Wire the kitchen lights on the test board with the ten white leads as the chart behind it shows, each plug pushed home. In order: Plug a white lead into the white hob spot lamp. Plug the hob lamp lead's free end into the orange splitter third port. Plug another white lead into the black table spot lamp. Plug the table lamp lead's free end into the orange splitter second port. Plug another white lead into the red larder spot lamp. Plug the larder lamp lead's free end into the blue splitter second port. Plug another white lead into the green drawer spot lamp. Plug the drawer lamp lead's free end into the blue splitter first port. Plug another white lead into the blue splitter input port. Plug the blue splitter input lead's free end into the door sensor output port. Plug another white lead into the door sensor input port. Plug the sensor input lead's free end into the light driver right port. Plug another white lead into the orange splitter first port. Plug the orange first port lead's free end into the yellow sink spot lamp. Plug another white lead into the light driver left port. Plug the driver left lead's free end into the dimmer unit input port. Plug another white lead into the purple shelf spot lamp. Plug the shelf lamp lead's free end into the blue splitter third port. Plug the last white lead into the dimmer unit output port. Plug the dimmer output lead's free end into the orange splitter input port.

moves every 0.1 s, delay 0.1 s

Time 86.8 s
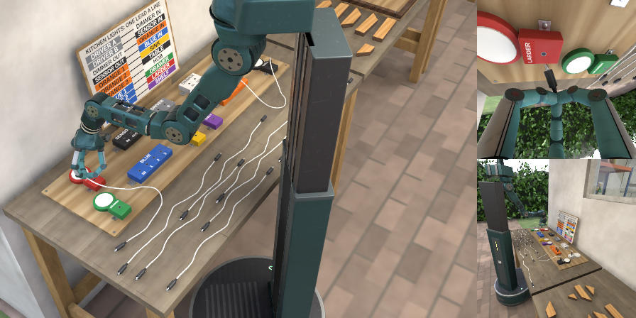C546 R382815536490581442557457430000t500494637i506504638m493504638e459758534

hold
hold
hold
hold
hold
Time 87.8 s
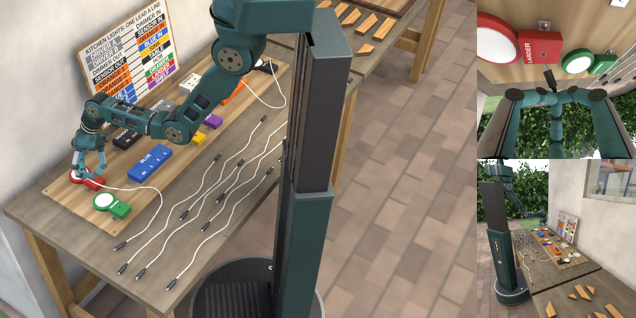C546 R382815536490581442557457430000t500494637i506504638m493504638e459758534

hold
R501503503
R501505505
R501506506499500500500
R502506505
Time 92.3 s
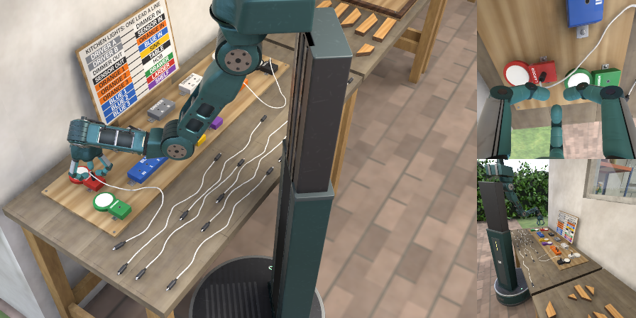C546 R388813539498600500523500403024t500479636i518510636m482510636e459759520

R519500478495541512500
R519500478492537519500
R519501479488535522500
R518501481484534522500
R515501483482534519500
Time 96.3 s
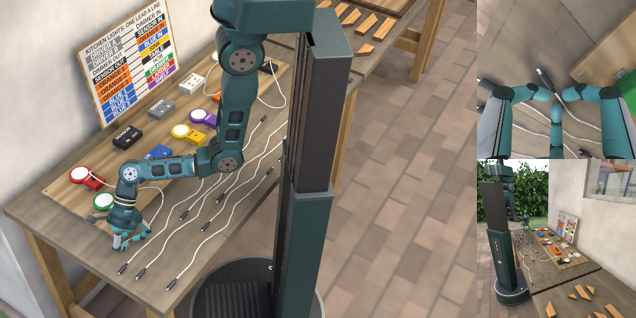C546 R418837493498600500536500593018t500483636i515509636m485509636e490769517

Rt500504500i497498501m504498500
Rt500504500i497498501m504498500
Rt500504500i497498501m504498500
Rt500504500i496498501m504498500
Rt500505500i496498500m504497500
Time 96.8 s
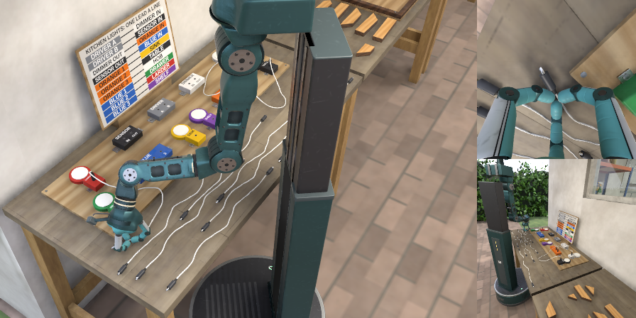C546 R419838493500600500536500593006t500489637i510506637m490506637e490769517

Rt500505500i495497500m505497500
Rt500505500i495497499m505497499
R501500500t500506500i494497499m506497499
R501497500t500504499i499499498m502499498
R501493500t500511491i485491487m515491487
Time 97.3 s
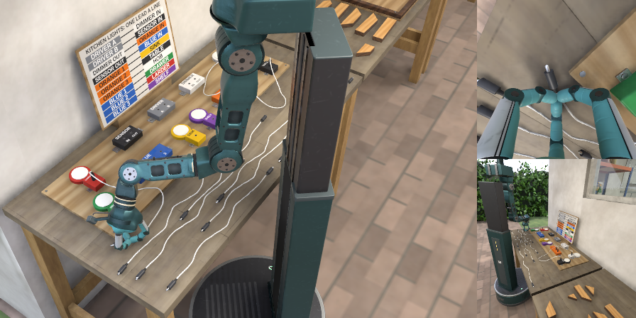C546 R419837493500600500536500593001t500493639i509505639m492505639e490769517

R500487501t500520481i473485471m526485472
R500482503t500526473i468481458m531482459
R501481505t500524475i470483462m530483463
R501484505t500522477i471483465m529483465
R500491503t500520481i474485471m526485471
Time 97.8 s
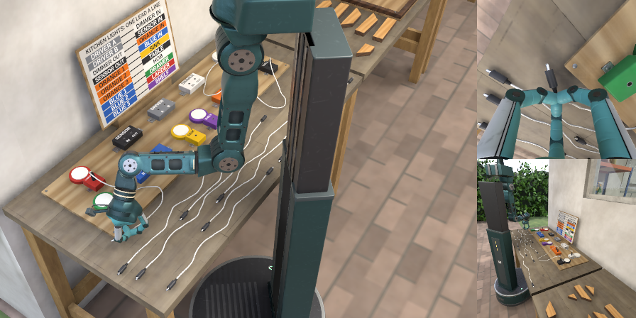C546 R419829495500600500536500593000t500495637i507504637m493504637e491769517

R499497501t500517485i477487477m523487477
Rt500513489i481489483m519489483
Ri482490483m518490484
Rt500513489
R500494500501495499500
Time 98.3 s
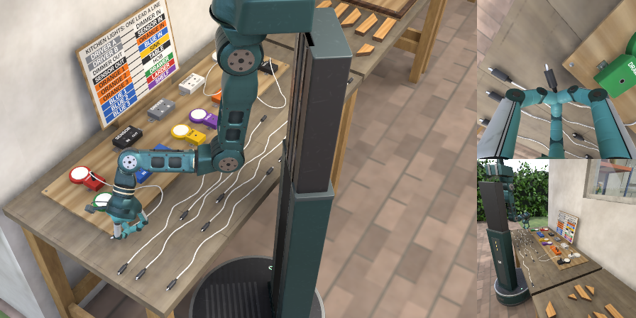C546 R419828495500600500536500593000t500495637i507504638m493504638e491769518

R500485501502488498500
R499472503503480501500
R500460507504473505500
R500457516506472511500t500514488i480489481m520489482
R501462527509474517500t500516485i478487477m522487478
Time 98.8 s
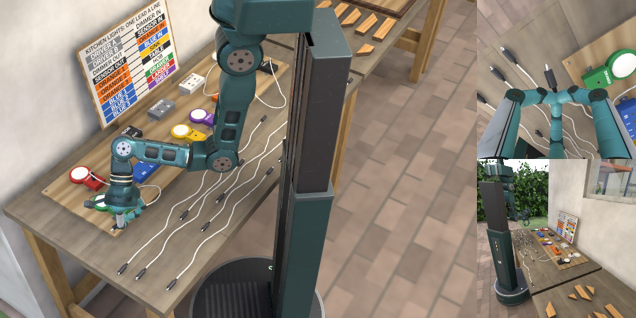C546 R419814497494600505504496600000t500495637i507504638m493504638e488768517

R501474533512476520500t500519483i475486473m525486474
R500486535516477519500t500521480i473484469m527484470
R499495533519477515500t500522477i471483464m529483465
R498500530521477512500t500524475i469482460m531482461
R498501527523476509500
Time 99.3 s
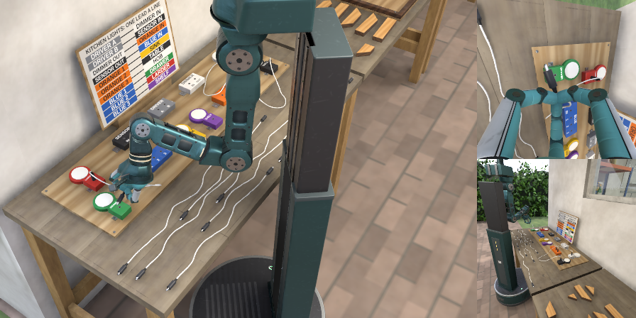C546 R418804517455587521463460584000t500495637i507504638m493504637e499769518

R499501526523476507500t500524475
R499501525523476505500
R499501525524476503500t500523477i471483463m529483464
R499501524524475501500t500520481i473485470m526485471
R498501524524475499500t500521479i472484467m528484468
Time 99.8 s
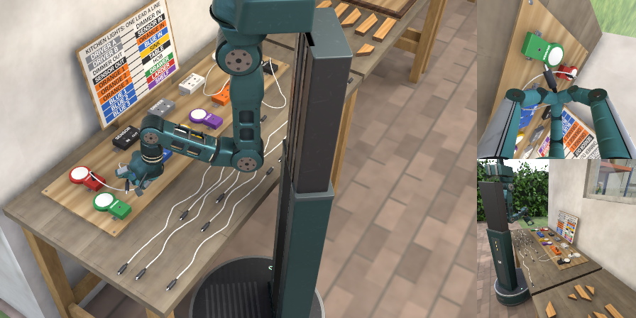C546 R417804530437572530440431541000t500495637i507504638m493504637e505769518

R498500525524476497500m527484469
R498500525523476495500t500518484i476486474m524486475
R498500528522476493500t500519482i474485471m526485472
R498500531521475490500t500521479i472484467m528484468
R497500533518476488500t500523476i470483462m530483463
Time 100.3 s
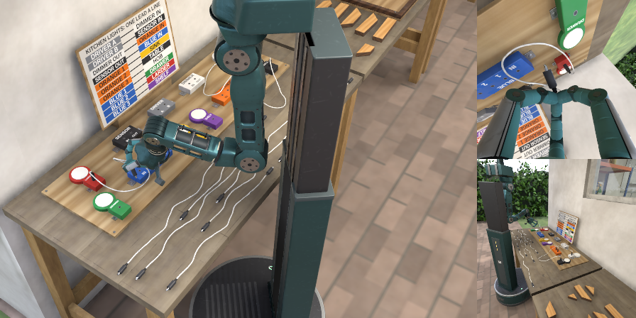C546 R415804545429565527429432479000t500495637i507504638m493504637e508769517

R496500536515477486500t500524475i469482460m530482461
R497504537509477486500
R499509537504478485500
R502515534500477487500
R504522528496476491500
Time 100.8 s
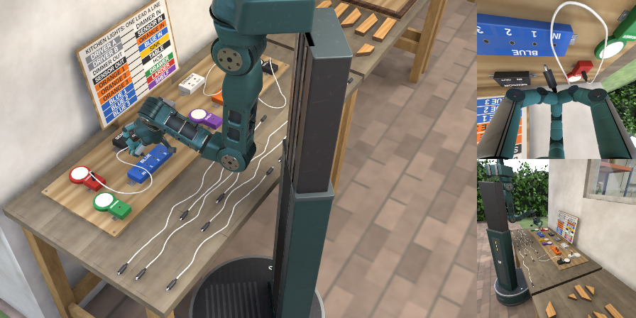C546 R415808565440580507437458435000t500495637i507504638m494504637e495769520

R506522519496480495500
R505516510498485499500
R503508503500491501500
Rt500522479i472484467m528484468
R501501499500500500500t500519483i475485473m525486474
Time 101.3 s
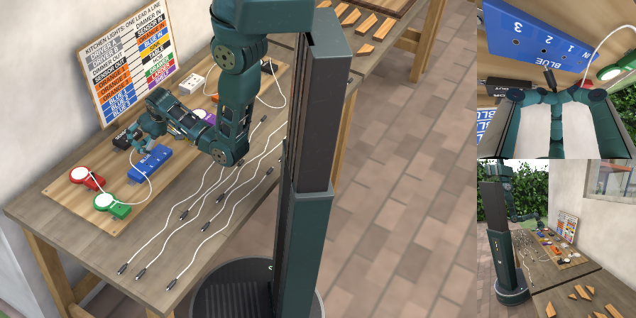C546 R417815571444582490452457423000t500495637i507504638m494504637e493769523

Rt500516486i478487478m521488479
Rt500513489i482489483m518490484
hold
hold
hold
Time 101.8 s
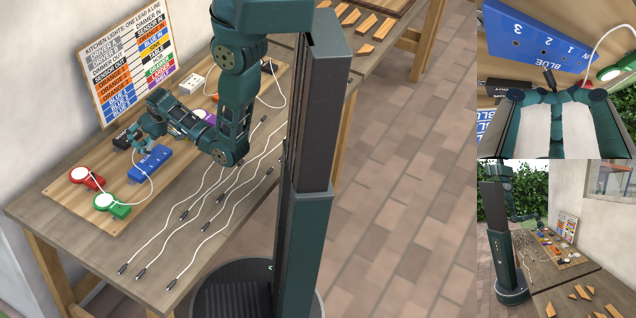C546 R417816571443582490452457423000t500495637i507504638m493504637e493769523

hold
hold
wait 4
R503502499
R506505499
R508506499
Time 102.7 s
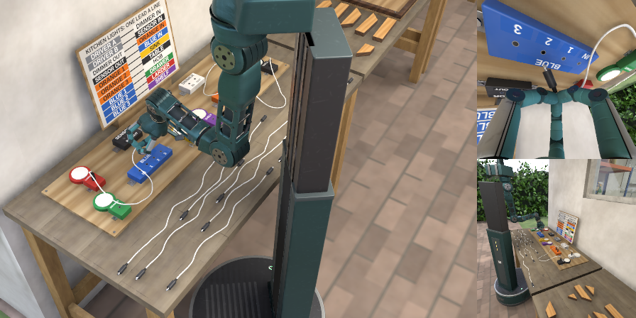C546 R417816570443582490452457423000t500495637i507504638m493504637e493769522

R508506499499501500500
R502506500
R497505501
R494504501
R495505500
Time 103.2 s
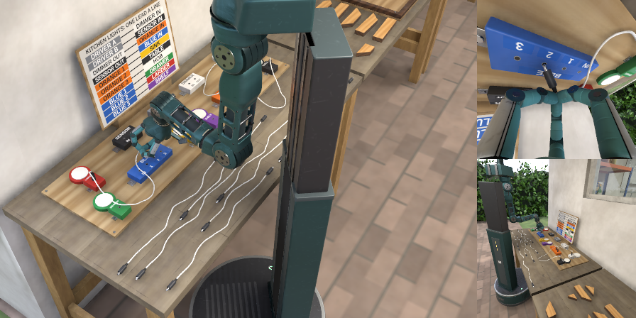C546 R419819570443582490452457424000t500495637i507504638m493504637e495769522

R498503500501500499500
R501501499501500497500
R503500500501500493500
R504500501502500490500
R504500501502500488500t500514488i480488481m519489482
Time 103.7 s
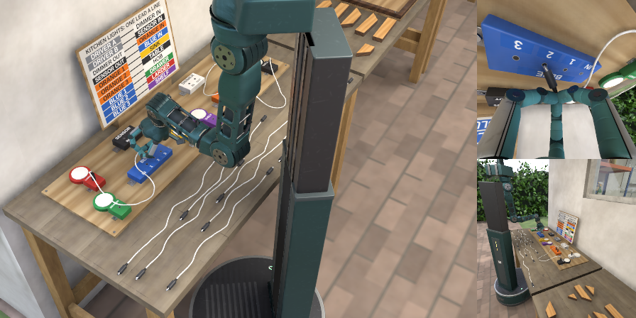C546 R419820570447585491449460423000t500495637i507504638m493504637e493769523

R505500501502500487500t500517485i477487476m522487478
R506500502502500487500t500519482i475485472m525486473
R508501501502500487500t500521480i473484468m527485470
R508502501502500486500t500523477i471483464m529483466
R508503501502500485500t500524474i469482459m530482461
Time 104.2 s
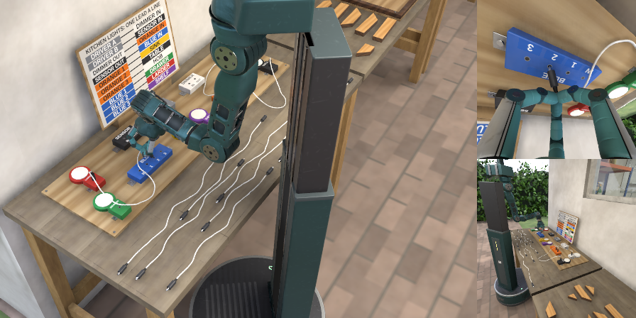C546 R421819571467594495442476422000t500495637i507504638m494504637e486768526

R509504501502500485500
R510505501502500485500
R510506501501500486500i469482460
R509507500501500487500
R508509499501500491500t500524475
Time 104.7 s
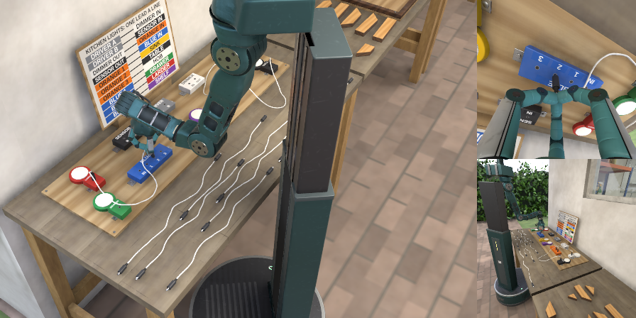C546 R425819573495600500438496422000t500495637i507504638m494504637e475765530

R505509499
R504510499
R503511499
R502514498m530483462
R501515499
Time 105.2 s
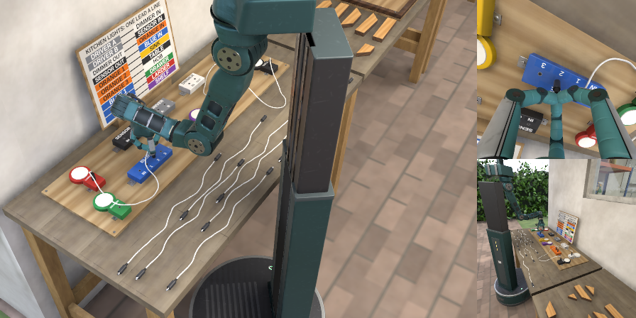C546 R427821573500600501438501422000t500495637i507504637m494504637e475765530

R502514499i469482461
Rm530483463
Rt500524476i469482462
hold
hold
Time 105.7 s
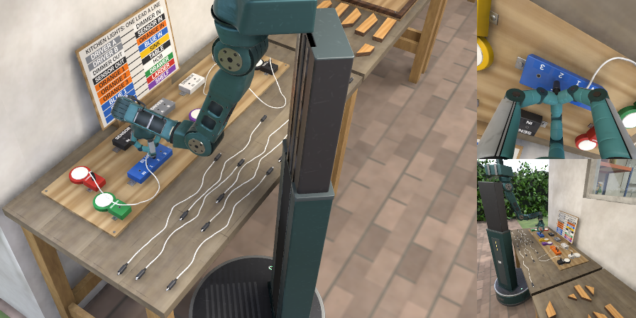C546 R427822573500600501438501422000t500495636i507504637m494504636e475765530

R501513499
R501516500
hold
hold
R500507500t500524477i470483463m530483465
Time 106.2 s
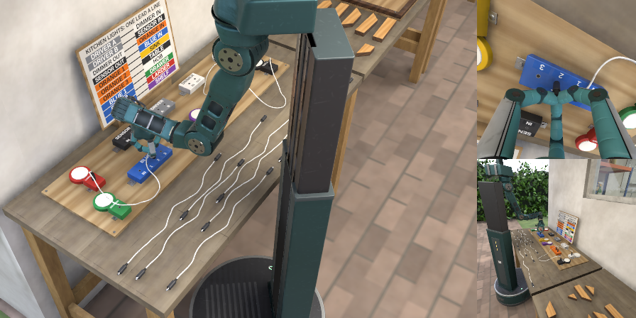C546 R427823573500600501438501422000t500495636i507504637m494504636e474765530

R500500500t500516485i477487475m522487476
R499500500t500499495i495497492m505497493
Rt500486500i509505499m491505500
Rt500484501i511507500m488507501
R500501499500499501500t500484503i512507502m486508503
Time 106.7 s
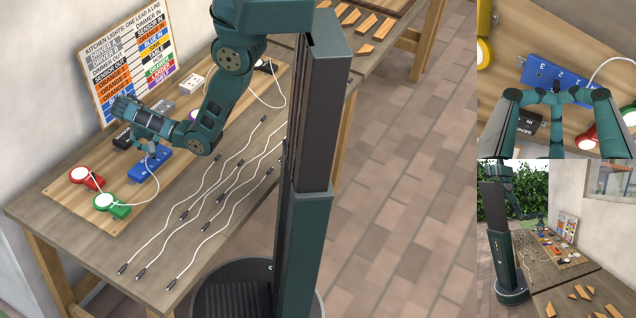C546 R426822572500600500438501422006t500488635i510506634m491505634e475765530

R501490497501496504500t500494501i510506503m493504502
R500479491503496508500t500499500i505503502m498501501
R500479473506504517500t500502500i500500501
R501484454505513525500i497499500m501499500
R502492447499521529500
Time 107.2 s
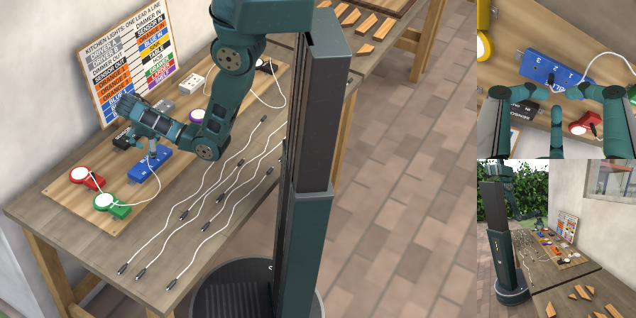C546 R426815567487599505439496421028t500479637i520512637m481511637e483767525

R502498449493525530500
R501501455486528526500
R499502460481530522500
R498502463478532517500
R499501465475533512500
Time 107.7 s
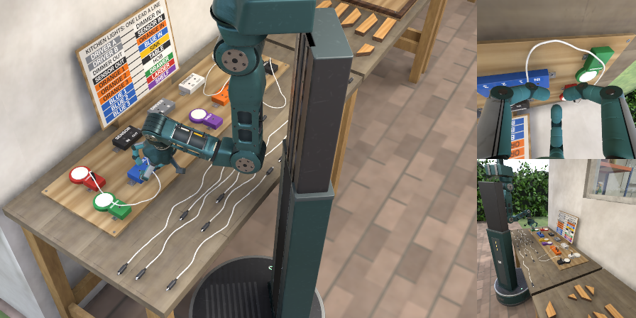C546 R425812541445583510422452460024t500479637i518510636m482510637e507769517

R499501466474533508500
R499501467474533505500
R498501467473533502500
R498501467472533498500
R497500465473532493500
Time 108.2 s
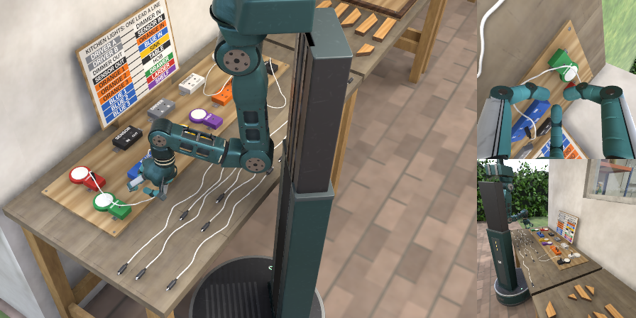C546 R424812523439579510428440535024t500479637i518510636m482510637e512768517

R497500463474530489500
R496500458476528483500
R495500454479527478500
R494503449484525475500
R494508446489524474500
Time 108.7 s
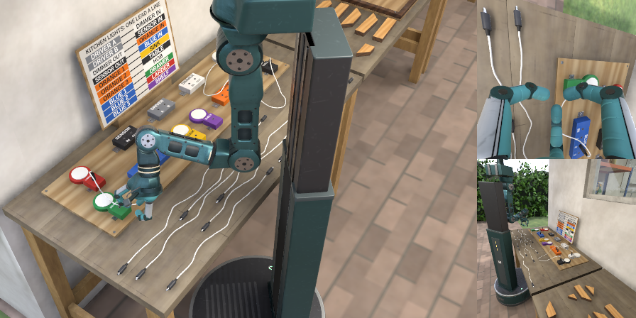C546 R423813499469595500459486590024t500480637i518510636m482510637e496769518

R496516449495523477500
R497523455499523482500
R498523470500519490500
R499517484500514496500
R500509494
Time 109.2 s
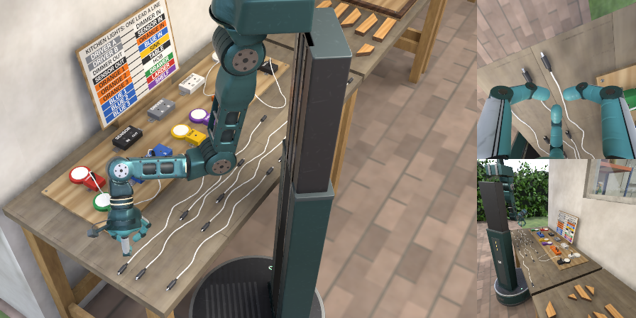C546 R423822478499600501492499600024t500479637i518510636m482510637e485768514

R500502498499502501500
hold
hold
R500507499
R500514498
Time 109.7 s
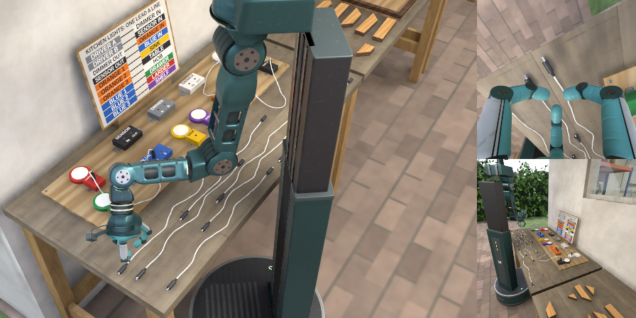C546 R422824476500600500499500600024t500480637i518510636m482510637e485768514

R500520498500501499500
R499523498
R499523498
R499520498
R499514499
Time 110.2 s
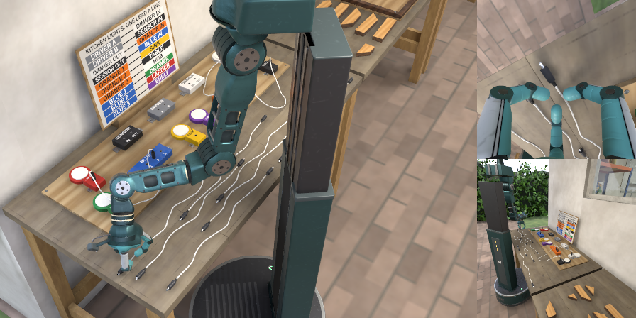C546 R422834475501600500500500600024t500480637i518510636m482510637e484768513

R500508500
R501504500
hold
hold
R501501501t500504500i496498500m504498500
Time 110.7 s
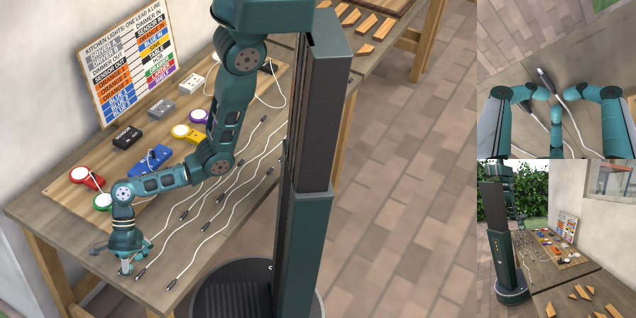C546 R422838475500600500500500600024t500480636i518510636m482510636e483767513

R501500501
Rt500504500i496498500m504498500
R500500500t500504500i496498500m504498500
Rt500504500i496498500m504498500
Rt500504500i496498500m504498500
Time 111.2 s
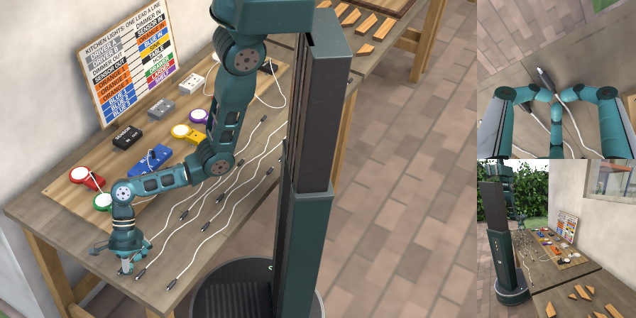C546 R422838475500600500500500600014t500485636i513508636m487508636e483768513

Rt500504500i496498500m504498500
Rt500504500i496498500m504498500
Rt500504500i496498500m504498500
Rt500505500i495497500m505497500
Rt500505500
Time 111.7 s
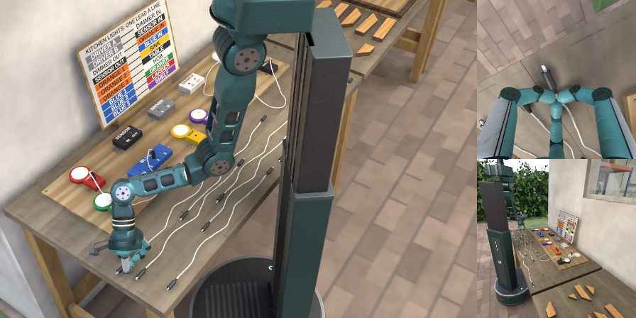C546 R422838475500600500500500600004t500490637i509505637m491505637e483767513

R500500500t500506499i497498499m502499499
R500498500t500507495i491495493m509495493
R500494500t500516486i479488480m521488480
R500486501t500523476i471483464m530483464
R500481503t500524475i470483462m530483461
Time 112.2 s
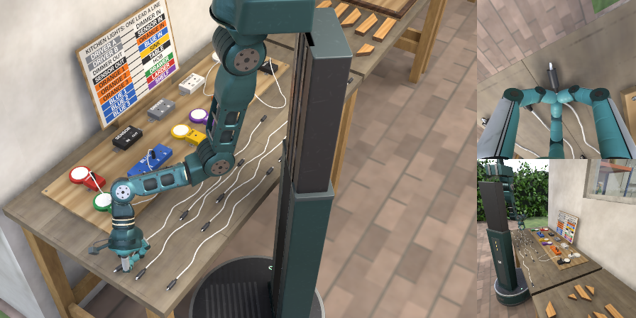C546 R422836475500600500500500600000t500493637i507504637m493504638e484768513

R499481505t500522478i471483464m529483463
R498484505i471483465m529483464
R498491503
hold
hold
